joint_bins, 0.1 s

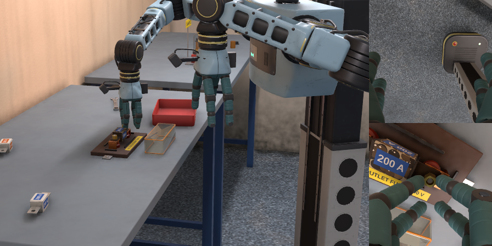R joints 104 53 -122 109 91 -68 143, 444 -230 905, 0 0 -100, 2 -100 0, 11, tips 18 -14 132, 19 13 131, -19 13 131, -19 -13 131. L joints 103 86 -81 121 -78 108 -53, 362 359 1106, 0 0 -100, 0 -100 0, 112, tips 19 66 131, 19 -66 131, -19 -66 131, -19 66 131. Torso joints 723. Base. Camera 710 1543 1466, -23 -93 -30, -97 24 0

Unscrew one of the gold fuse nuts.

128 129 128 127 128 128 117 0 128 128 126 128 127 127 128 128 127 128 128 127 128 128 128 128 128 128 128 255 128 128 128 128 128 128 128 128 128 128 128 128 128 128 128 128
